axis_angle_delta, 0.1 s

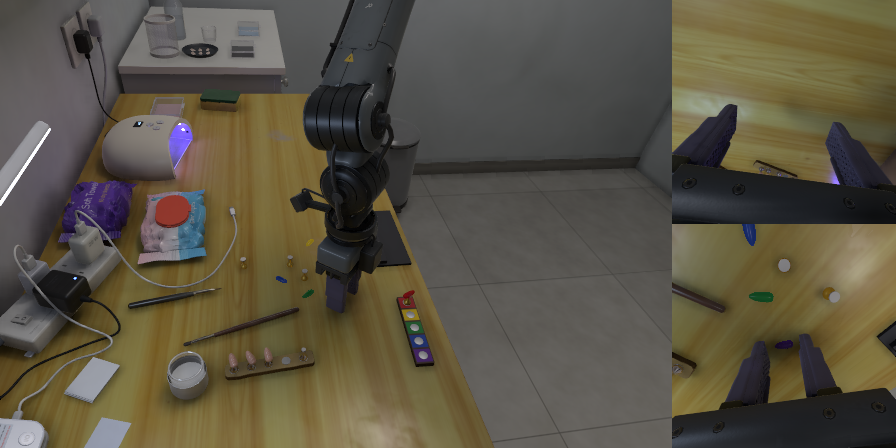R 393 -253 22, 0 0 -100, -60 -80 0, 33. L 434 167 116, 12 0 -99, 0 100 0, 94. Base. Camera 512 207 540, -16 -76 -63, -99 16 7

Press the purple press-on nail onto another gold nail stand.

right position: 0.1 0.0 -0.8; rotation: 0.26 -0.96 0.01 0.1
left position: 0.0 0.0 0.0
base: 0.0 0.0 0.0
